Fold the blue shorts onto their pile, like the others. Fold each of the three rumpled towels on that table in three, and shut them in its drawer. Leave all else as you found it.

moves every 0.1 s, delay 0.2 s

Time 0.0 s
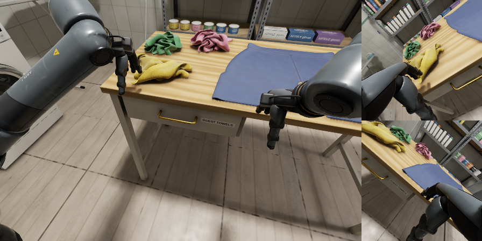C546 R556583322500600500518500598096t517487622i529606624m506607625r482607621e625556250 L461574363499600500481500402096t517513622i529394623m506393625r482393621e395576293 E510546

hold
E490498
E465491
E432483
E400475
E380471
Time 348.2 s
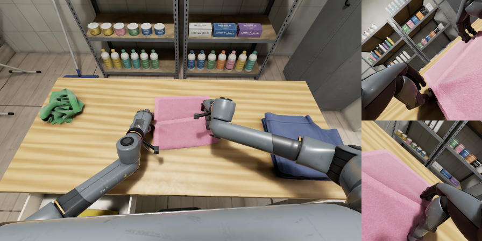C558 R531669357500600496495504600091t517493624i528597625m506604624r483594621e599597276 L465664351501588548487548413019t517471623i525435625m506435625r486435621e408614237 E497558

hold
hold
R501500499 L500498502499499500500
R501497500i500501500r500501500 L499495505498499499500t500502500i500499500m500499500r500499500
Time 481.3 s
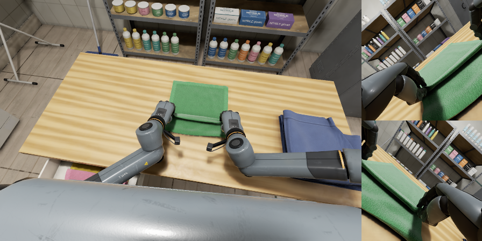C562 R546663331506593537506463593001t516542621i525559625m506560626r487551621e614581264 L489661343506593536477537410000t519456621i525439626m506441625r487448621e414616242 E505562

R499486496498500500500 L499485494498500500500
R499486495498500500500 L499484493497500501500
R499487494498500500500 L499484492497500501500
R499487492497500500500 L498485491497500501500
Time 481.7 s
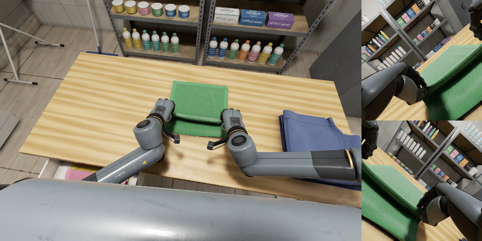C562 R546657329506594534506465594001t516542621i525559625m506560626r487551621e616579264 L489655341506594534476535409000t519456621i525439626m506441625r487448621e413615242 E505562

R498487489496500501500e505489499 L498486489497500501500
R498488488496500501500 L498486487497500500500
R498490487497500500500 L498487486497500500500
R498492486497500500500 L498490486496500501500
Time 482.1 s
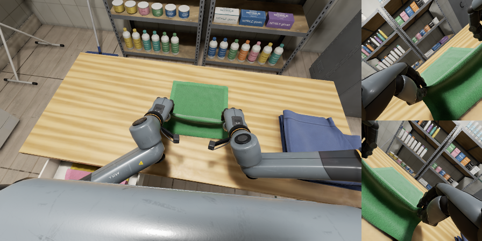C562 R545652325505595530507470595001t516542621i525559625m506560626r487551621e618575262 L488648336505595530476530408000t519456621i525439626m506442625r487448621e410613241 E505562

R498495485496500501500 L498493485496500501500
R498498486495500501500 L498496485495500501500
R498500487495500500500 L497498487495499501500
R499502493497500500500 L498501494496500501500
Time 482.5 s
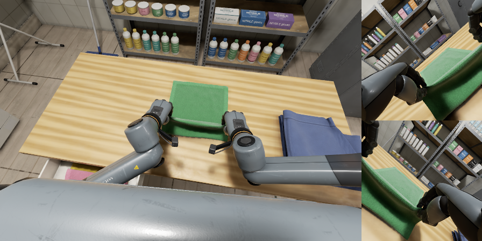C562 R544649319504597525507475597001t516542621i525559625m506560626r487551621e620573260 L487645329504597525475525406000t519456621i525439626m506442625r487448621e408612239 E505562

R500504502 L500504504
R502507510499500500500 L502508512
R502510515e497501508 L502512517e504503513
R503511516e496502509 L503513518e504503513
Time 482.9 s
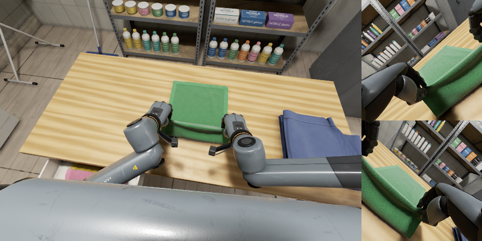C562 R544650317504598521507479597001t516542621i525559625m506560626r487551621e620573260 L487646328503598520475520405000t519456621i525439626m506442625r487448621e408612239 E505562

R503511515e496503507 L502513516e505503511
R502511512 L502512514e505503509
R501511510 L502513512e505502507
R501511509 L502514511e505502506
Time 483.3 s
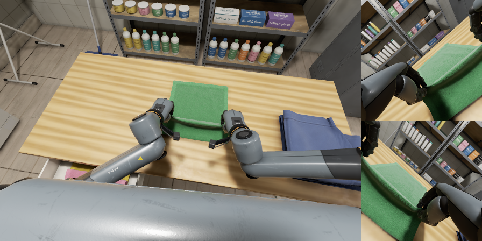C562 R545655324504598520507480598001t516542621i525559625m506560626r487551621e618573263 L488651335503598520475520405000t519456621i525439626m506442625r487448621e410613244 E505562

R502511509 L501515510e505502505
R502512508 L501514508e504502504
R501511507 L501512507e504502504
R501509505 L501510505e503502503
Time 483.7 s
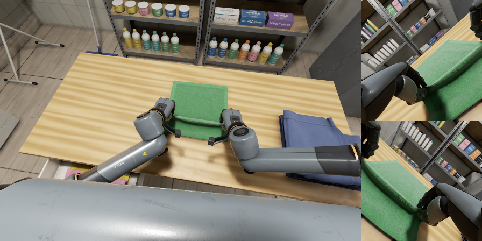C562 R545660328504598520507479598001t516542621i525559625m506560626r487551621e616576265 L489658340503598520475520405000t519456621i525439626m506442625r487448621e412614247 E505562

R501506503 L500507503
R500504502 L500505502
hold
hold
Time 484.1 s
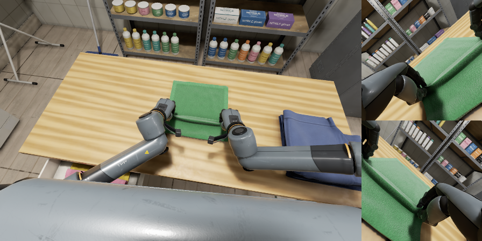C562 R546663330504598520507479598001t516542621i525559625m506560626r487551621e615577266 L489661342503598520475520405000t519456621i525439626m506442625r487448621e414615248 E505562

hold
R500499501501500500500t504520491i499482493r500501500 L500499501501499499500t501481492i498519493m500509496
R501499502502501500500t502509497i499490497m500494497r500504500 L501499502502499499500t499492497i499512496m500505498r500496500
R501499502503501500500t501496501i500499499m500499498r499507500 L502499502503499499500t498506501i500503498m500499499r499493500
R500499502503501500500t501492502i500501500m500500499r499507500 L501499503503499499500t498510502i500501499m500499499r499493500
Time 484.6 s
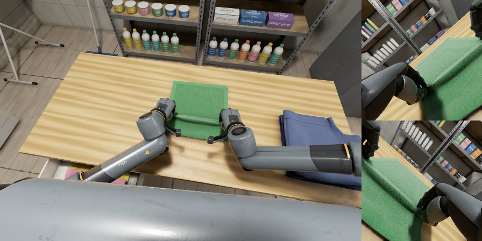C562 R546663331504598521507478597001t516542622i525559625m506560626r487551621e615578266 L489661343504598521476522405000t519456621i525439626m506442625r487448621e414615248 E505562

R500498503503501500500t501487502i501506499m500505499r499507499 L501499503502499499500t497515502i500497499m500495499r499492500
R500498504t501491502i500503500m500503500r500505500 L501498503502499499500t498511502i500497500m500497500r500495500
R500499504502501500500t500491501i501507500m500507500r499508500 L501499503503499500500t499510501i501494500m500493500r499492500
R500499503503501500500t500498500i500502500m500502500r500504500 L501499503503500500500t500502500i500498500m500498500r500496500
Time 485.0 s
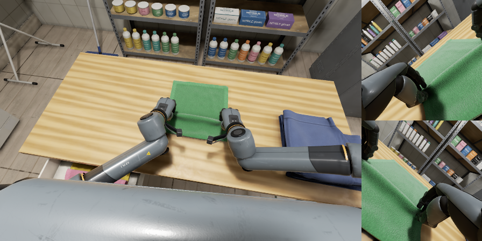C562 R546663332504597525509474596013t517532624i525561625m506561624r486559621e614579266 L490661344505597525478525406012t517467623i525439625m506439624r486440621e415616247 E505562

R501499503503500500500t500495499i501506500m500506500r499508500 L501499503503500499500t501504500i501494500m500494500r499493500
R501499503503500500500t500500499i500501500m500501500r500502500 L501499503503499499500t501500500i500498500m500498500r500498500
R500499503503501500500t500495500i501506500m500506500r499507500 L501499503t500506500i501493500m500493500r499494500
R500499504503501500500t500498500i500502500m500502500r500502500 L501499504502500499500t500502500i500498500m500498500r500499500
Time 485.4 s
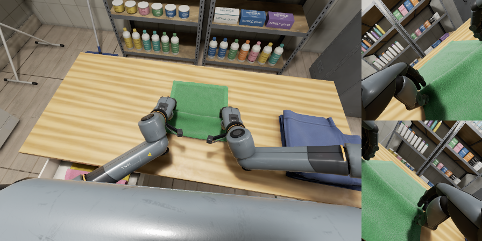C562 R546662333504596529509471595023t517527624i525566625m506567624r486567621e614580266 L490661346505595529479530407023t517473624i525433625m506433624r486433621e416616247 E505562

R500499504503500499500t500493500i501507500m500507500r499507500 L500499504503500499500t500507500i501493500m500493500r499493500
R500499503502500499500t500494500 L500500503503499500500
R500500502501500500500m500505500
Ri500502500r500502500
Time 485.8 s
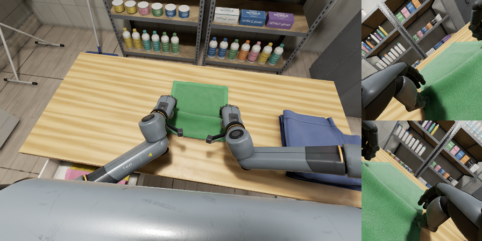C562 R546662335505594533510466594033t517522624i526572625m506572625r485572621e613581265 L490660347506594533480533408034t517478624i526428625m506428624r485428621e417617246 E505562

Lt500501500
hold
R500499500 L500499500
R501496500499500500500 L500496501499500500500
R501491501498500500500 L500492502498500500500
R501487503496500501500 L500487504496501500500
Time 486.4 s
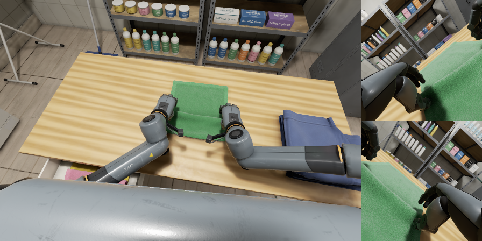C562 R546662336505594534510466594040t517519624i526575625m506575625r485575621e613581266 L491660348505594534480534408040t517481624i526425625m506425624r485425621e418617246 E505562

R501486506494500501500e504486506 L500486506494501501500
R501488510492501501500e502485510 L500489509492499501500
R501492513490502501500m500499500 L501492511491498501500r500501500
R503494516489501501500 L502494514490499502500
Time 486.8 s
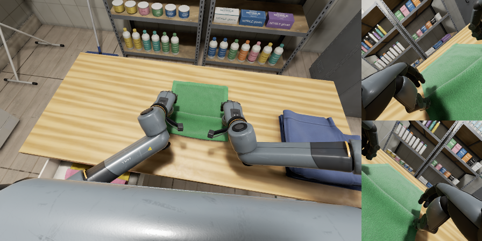C562 R547657337504596528510471595040t517519624i526575625m506575625r485575621e615577267 L491655349505596528479529406040t517481624i526425625m506425624r485425621e417616250 E505562

R503494518489501502500 L503495517489499502500
R503495521490502502500 L503496519489498502500
R503496524490501501500t500501500r500499500 L503497521489498502500t500499500
R503497527489501501500 L504498525489499502500i500501500m500501500e514491534
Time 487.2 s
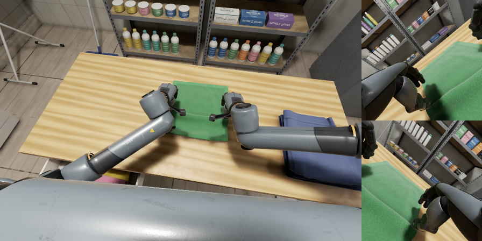C562 R548655342503599515512485598040t517519624i526575625m506575625r485575621e615571271 L491653353503599515480516403040t517481624i526425625m506425624r485425621e420615261 E505562

R503497529489501502500 L504498527490499501500e515489534
R503498528491501502500 L505498526491498501500
R503499525492501501500i500499500 L504499523492498501500
R503499520494501501500e489493515 L503499518494499501500
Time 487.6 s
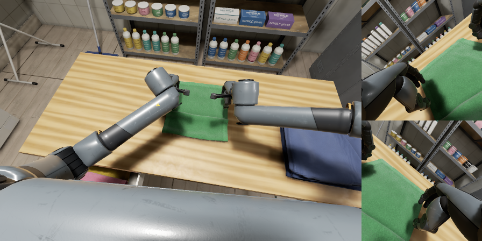C562 R549653354500600496515504599039t517519624i526575625m506574625r485574621e611567279 L493652364500600497482497402038t517481624i526426625m506426624r485425621e426612275 E505562

R501498514496501501500 L502499513496500501500
R500499507 L501499506
hold
hold
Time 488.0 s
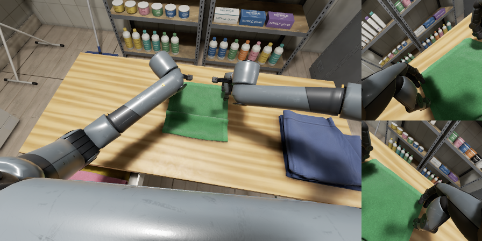C562 R550653362498599487516514598038t517519624i526574625m506574625r485574621e606565285 L495652372498599486484486402038t517480624i526426625m506426624r485425621e433608284 E505562

L500500500
hold
R500500499 L500500500
R500500496 L499499496
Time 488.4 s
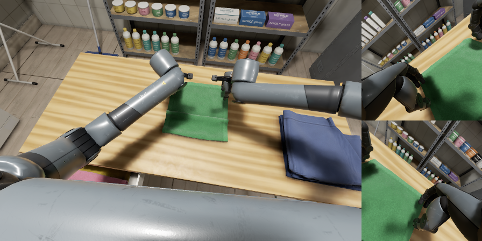C562 R550653363498599486516514598038t517519624i526574625m506574625r485574621e606565286 L495651372498599486484486402038t517480624i526426625m506426624r485425621e433608285 E505562

R499500491501500500500 L498499492501500500500
R498500484502500500500 L498500487502500500500
R497501480503500500500 L498501482503500500500
R496501477503500499500 L497501480503500499500
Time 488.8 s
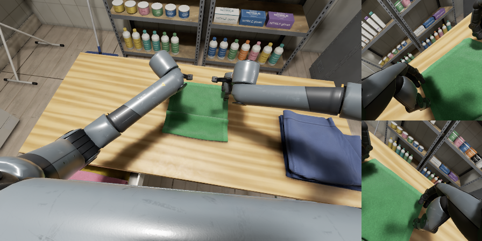C562 R550653361498599487516513598038t517519624i526574625m506574625r485574621e607565285 L494651371498599487484487402038t517480624i526426625m506426624r485425621e432609283 E505562

R496502475503500499500 L496502478503500499500
R497503475503500500500 L496503478503500500500
R498505475503500500500e508502489 L496504478503500500500
R497506476503500499500 L496505478503500500500
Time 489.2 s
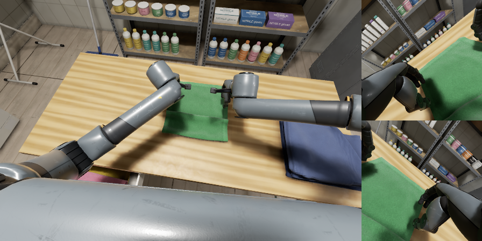C562 R549653353499600491516509598038t517519624i526574625m506574625r485574621e610567280 L493652364499600491484491402038t517480624i526426625m506426624r485425621e427612276 E505562

R497507478503499499500t500501500r500499500 L496507479503501500500r500501500
R497511478503498500500i500499500m500499500 L497510480503502499500t500495499i500502500m500501500e487502481
R498515480504497500500 L496514481503502499500t500499500i500501500e487501481
R499518487504498499500 L497517487504502499500
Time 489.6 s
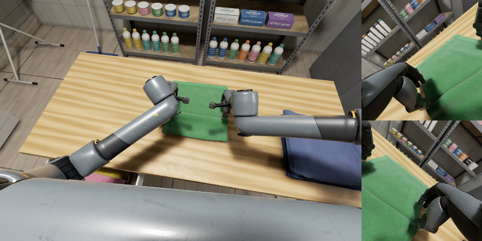C562 R547655343500600496516504599038t517519624i526574625m506574625r485574621e613569275 L491654354499600496484496401038t517480624i526426625m506426624r485425621e423615266 E505562

R499518494504499499500 L499517494504501499500
R499514499503500500500 L500514499503501500500
R499510500502500500500 L500511500503500500500
R501506500 L500506500
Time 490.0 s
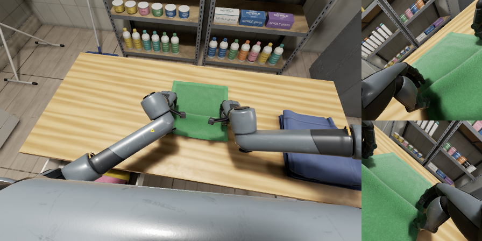C562 R547662336501600502513498599037t517520624i526573625m506573625r485573621e614574272 L490660348501600502481502402035t517479624i526427625m506427624r485426621e419615260 E505562

R500502500501500500500 L500502499
hold
R500500500
hold
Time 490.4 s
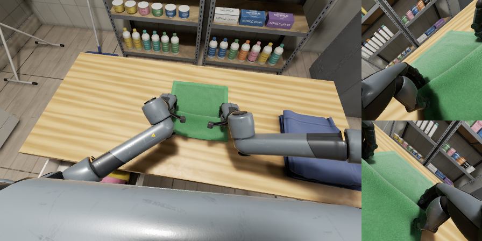C562 R547666336501600505513495599037t517520624i526573625m506573625r485573621e613576271 L490664348501600506481506402036t517479624i526427625m506427624r485426621e420616258 E505562

Rr500496500 L500500500r500504500
R500500499t500506499i500497500m500498500r501494500 L500500499t500495499i500503500m500501500r501506500
Rt500502500i500498500r500499500 Lt500498500i500501500r500502500
R500500499t500505500i500495500m500495500r500497500 L500500499t500495500i500505500m500504500r500503500
R500500499t500503500i500495500m500495500r500495500 L500500499i500505500m500504500r500505500
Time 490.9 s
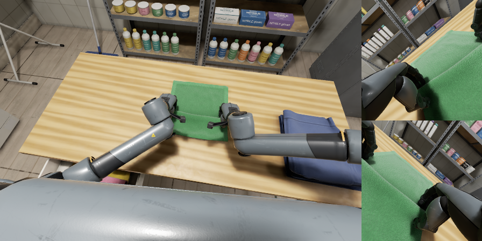C562 R547666336501600505513495599033t517522623i526572625m506573625r485569621e613576271 L490664348501600505481505402033t517478623i526428625m506427624r485430621e420616258 E505562

R500500499t500504500i500495500m500495500r500495500 L499500498t500496500m500504500
R500500499t500504500i500495500m500495500r500495500 Lt500496500i500505500m500504500r500506500
R500500498t500504500i500495500m500495500r500496500 L500500498t500496500i500505500m500504500r500504500
Rt500508500i500495500m500495500r500495500 Lt500496500m500509500r500506500
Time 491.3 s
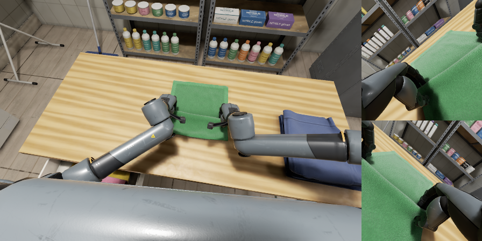C562 R547666335501600505513495599024t517526623i525566625m506567625r486565621e613576270 L490664347501600505481505402025t517474624i525433625m506432624r486435621e419616257 E505562

R499500499t500504500i500495500m500495500r500495500 L500501499t500496500i500505500m500505500
R499500499t500504500i500495500m500495500r500495500 L499501499499501500500t500496500i500505500m500505500r501506500
R499500498t500504500i499495500m500495500r500495500 L499501498t500495500i500505500m500505500r501506500
Rt500505500i499494500m500495500r500495500 Lt500495500i500505500r501506500
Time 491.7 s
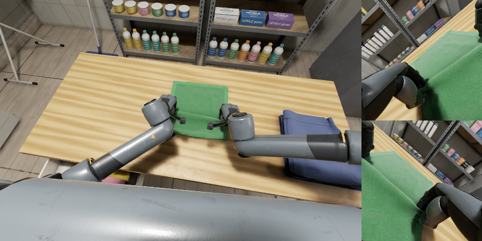C562 R546666335501600505513495599014t517531624i525561625m506562625r486560621e613576270 L490664347501600505481506402015t517470624i525438625m506439624r486440621e419616257 E505562

Rt500505500i499494500m500495500r500495500 Lt500495500i500505500m500505500r501506500
Rt500505500i499493500m500494500r500495500 Lt500495500i499506500m500505500r501506500
Rt500507500i499492499m500494500r500495500 Lt500494500i499506500m500505500r500505499
Rt500504499i499492498m500493499r500495500 Lt500493499i499507499m500506499
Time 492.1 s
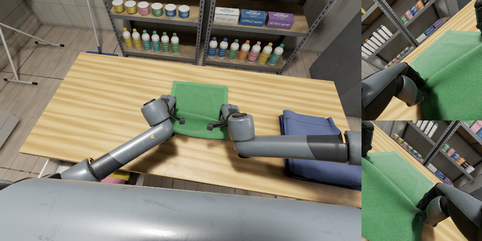C562 R546666334501600505513495599006t517534624i524556626m506556625r487554621e613577270 L490664346501600505480505402005t517465624i524444625m506443625r487448622e419616257 E505562

Rt500506498i499494498r500496500 Lt500497499i499508498m500507499
Rt502519494i499489496m500493496 Li500505499m500507499r500501500
Rt503530489i499484493m500491495 Lt501487496i499507497m500503498
Rt505538484i498480491m500490494 Lt503474492i499512495m500505496
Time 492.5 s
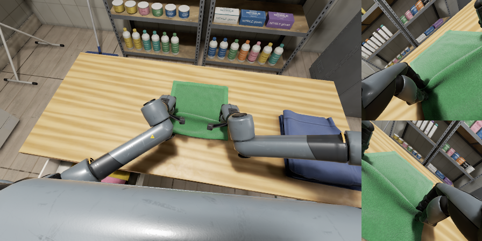C562 R546666334501600505513495599004t516532625i524552625m506552626r487548621e613576270 L490664346501600505480505402004t516467625i524447626m506447626r487452621e419616257 E505562

Lt504464485i499518492m500508494
Rt505537484 Lt505462484i498519492
Rm500489494 Lm500510495
R500500500501499500500 L500499499501500500500
R500499499502499500500 L500498499503500499500
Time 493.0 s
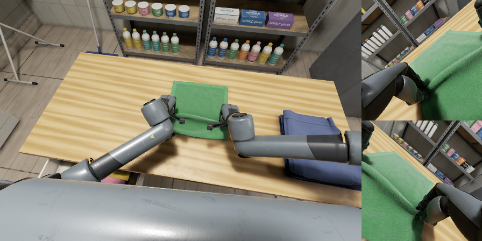C562 R546666334501600505513495599001t516534625i524552625m506553626r487548621e613576270 L490664346501600505480505402002t516466625i524449625m506447625r487453621e419616257 E505562

R501497498504500499500 L500497498505500499500
R501496498507500498500e501501497 L499495498507500499500
R500495497509499498500e502501496 L499494497509501499500
R500495496510498498500 L499494496511501498500
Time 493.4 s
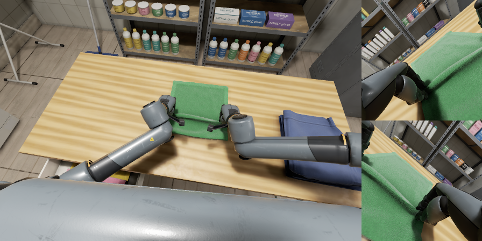C562 R546665334501600507512493599001t516535625i524552625m506553626r487548621e614577269 L490664346501600507480508402001t516465625i524448625m506447625r487453621e418616255 E505562

R500495496511499498500 L499495496511501498500
R500496497512500498500 L499496496511501498500
R500498497511500498500 L499497497511500498500e498500484
R500498497511499498500 L499498497511500498500
